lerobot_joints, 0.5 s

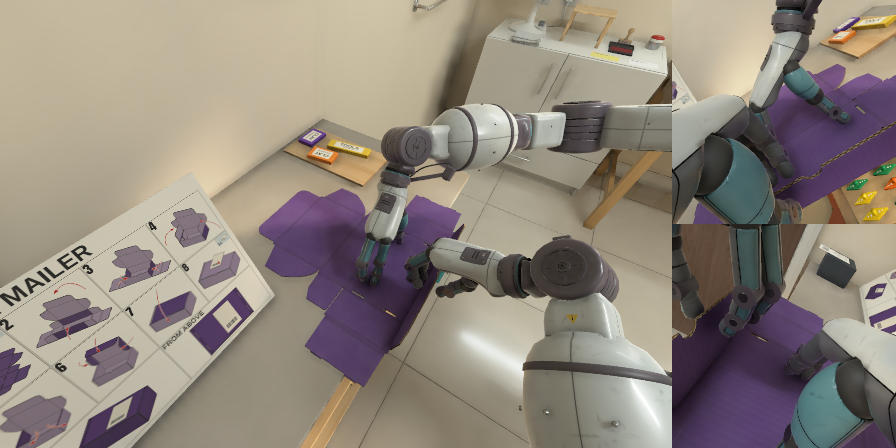R joints 93 16 -71 75 93 -67 -40, 733 153 821, -14 4 -99, -2 100 4, 119, tips 21 -13 152, 29 124 155, 7 130 153. L joints 55 53 -42 136 16 -83 61, 614 189 869, 21 0 -98, -98 -2 -21, 25, tips 22 -35 153, 30 -80 155, 6 -81 154. Torso joints 414. Base. Camera 581 588 1416, 38 -56 -74, -82 -58 2
{"right_j1.pos": 92.9, "right_j2.pos": 15.8, "right_j3.pos": -70.8, "right_j4.pos": 75.0, "right_j5.pos": 93.4, "right_j6.pos": -67.2, "right_j7.pos": -40.0, "right_grip.pos": 100, "right_thumb_x.pos": 21.3, "right_thumb_y.pos": -12.8, "right_thumb_z.pos": 151.7, "right_index_x.pos": 29.5, "right_index_y.pos": 124.1, "right_index_z.pos": 155.3, "right_middle_x.pos": 6.6, "right_middle_y.pos": 130.5, "right_middle_z.pos": 152.9, "left_j1.pos": 55.1, "left_j2.pos": 52.6, "left_j3.pos": -41.8, "left_j4.pos": 136.4, "left_j5.pos": 16.5, "left_j6.pos": -83.1, "left_j7.pos": 60.7, "left_grip.pos": 21, "left_thumb_x.pos": 21.6, "left_thumb_y.pos": -35.3, "left_thumb_z.pos": 152.9, "left_index_x.pos": 29.8, "left_index_y.pos": -80.1, "left_index_z.pos": 154.6, "left_middle_x.pos": 6.0, "left_middle_y.pos": -80.6, "left_middle_z.pos": 154.4, "t1.pos": 414.4, "forward.pos": 0.0, "left.pos": 0.0, "turn_left.pos": 0.0}

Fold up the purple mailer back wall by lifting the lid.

{"right_j1.pos": 92.8, "right_j2.pos": 15.2, "right_j3.pos": -71.7, "right_j4.pos": 73.7, "right_j5.pos": 93.0, "right_j6.pos": -67.8, "right_j7.pos": -39.8, "right_grip.pos": 100, "right_thumb_x.pos": 22.1, "right_thumb_y.pos": -12.6, "right_thumb_z.pos": 151.9, "right_index_x.pos": 29.6, "right_index_y.pos": 128.7, "right_index_z.pos": 154.2, "right_middle_x.pos": 5.7, "right_middle_y.pos": 129.3, "right_middle_z.pos": 154.7, "left_j1.pos": 54.5, "left_j2.pos": 52.5, "left_j3.pos": -42.2, "left_j4.pos": 136.9, "left_j5.pos": 14.2, "left_j6.pos": -82.5, "left_j7.pos": 61.1, "left_grip.pos": 10, "left_thumb_x.pos": 21.7, "left_thumb_y.pos": -41.2, "left_thumb_z.pos": 153.0, "left_index_x.pos": 29.8, "left_index_y.pos": -73.4, "left_index_z.pos": 154.7, "left_middle_x.pos": 6.0, "left_middle_y.pos": -73.8, "left_middle_z.pos": 154.5, "t1.pos": 413.8, "forward.pos": -0.1, "left.pos": -0.2, "turn_left.pos": 0.0}
